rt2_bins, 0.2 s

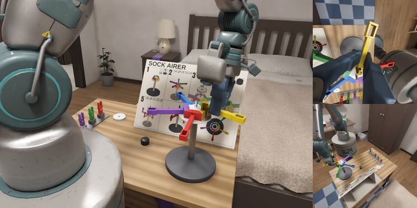R 432 -162 237, -24 -1 -97, -97 -2 24, 11. Camera -121 -410 543, 69 58 -44, 65 -76 1

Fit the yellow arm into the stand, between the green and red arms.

0 127 128 128 128 128 128 255
